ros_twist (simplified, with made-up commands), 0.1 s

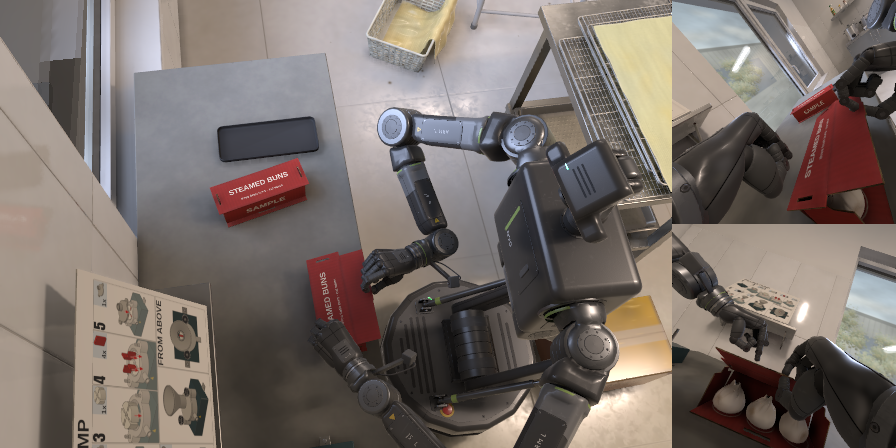R 381 1 95, 77 44 -46, 50 4 87, 0, tips 18 41 106, 19 55 107, 6 45 63, -10 43 56, -22 42 51. L 473 82 111, 29 -48 -83, -43 71 -56, 0, tips 21 -44 81, 17 -48 124, 6 -43 74, -10 -40 67, -22 -39 60. Base. Camera 519 437 1443, -6 -41 -91, -100 9 3

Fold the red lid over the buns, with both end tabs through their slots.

right_twist: {linear: {x: 0.000, y: 0.000, z: 0.000}, angular: {x: 0.00, y: 0.00, z: 0.00}}
right_gripper: {position: 0.000}
right_thumb: {thumb_x: 0.000, thumb_y: 0.000, thumb_z: 0.000}
right_index: {index_x: 0.000, index_y: 0.000, index_z: 0.000}
right_middle: {middle_x: 0.000, middle_y: 0.000, middle_z: 0.000}
right_ring: {ring_x: 0.000, ring_y: 0.000, ring_z: 0.000}
right_little: {little_x: 0.000, little_y: 0.000, little_z: 0.000}
left_twist: {linear: {x: 0.029, y: -0.131, z: -0.056}, angular: {x: 0.12, y: 0.05, z: -0.08}}
left_gripper: {position: 0.000}
left_thumb: {thumb_x: 0.000, thumb_y: 0.000, thumb_z: 0.000}
left_index: {index_x: 0.000, index_y: 0.000, index_z: 0.000}
left_middle: {middle_x: 0.000, middle_y: 0.000, middle_z: 0.000}
left_ring: {ring_x: 0.000, ring_y: 0.000, ring_z: 0.000}
left_little: {little_x: 0.000, little_y: 0.000, little_z: 0.000}
cmd_vel: {linear: {x: 0.000, y: 0.000}, angular: {z: 0.00}}
